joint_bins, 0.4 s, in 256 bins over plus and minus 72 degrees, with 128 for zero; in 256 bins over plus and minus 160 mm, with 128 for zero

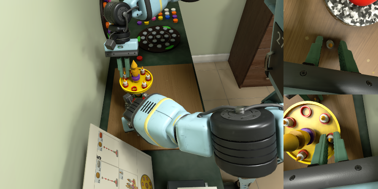R joints 106 12 -89 53 -75 77 -51, 619 -45 1024, 0 35 -94, 100 0 0, 12. L joints 109 16 -129 70 122 -39 142, 576 83 855, 9 -33 -94, -97 -25 0, 31. Torso joints 478. Base. Camera 498 485 1535, 8 -64 -77, -100 -3 -8

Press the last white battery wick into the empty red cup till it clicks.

129 128 128 129 128 129 129 0 128 128 128 129 128 128 128 0 128 128 128 128
